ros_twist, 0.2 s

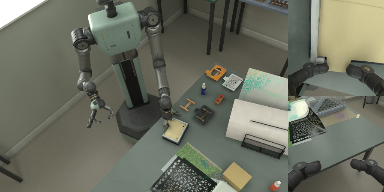R 533 -249 1056, 87 12 -48, 13 -99 0, 46, tips 0 -33 129, 23 103 129, 0 30 130, -23 103 129. L 543 149 808, 5 1 -100, 71 -70 3, 27, tips 0 26 129, 23 -97 134, 0 -19 131, -23 -97 134. Base. Camera 1380 -51 2293, -60 5 -80, 28 95 -15

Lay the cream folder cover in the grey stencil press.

right_twist: {linear: {x: 0.000, y: 0.000, z: 0.000}, angular: {x: 0.00, y: 0.00, z: 0.00}}
right_gripper: {position: 0.046}
right_thumb: {thumb_x: 0.000, thumb_y: 0.000, thumb_z: 0.000}
right_index: {index_x: 0.000, index_y: 0.000, index_z: 0.000}
right_middle: {middle_x: 0.000, middle_y: 0.000, middle_z: 0.000}
right_ring: {ring_x: 0.000, ring_y: 0.000, ring_z: 0.000}
left_twist: {linear: {x: 0.002, y: 0.003, z: -0.009}, angular: {x: 0.00, y: 0.00, z: 0.00}}
left_gripper: {position: 0.025}
left_thumb: {thumb_x: 0.000, thumb_y: 0.000, thumb_z: 0.000}
left_index: {index_x: 0.000, index_y: 0.000, index_z: 0.000}
left_middle: {middle_x: 0.000, middle_y: -0.006, middle_z: 0.005}
left_ring: {ring_x: 0.000, ring_y: 0.000, ring_z: 0.000}
cmd_vel: {linear: {x: 0.000, y: 0.000}, angular: {z: 0.00}}
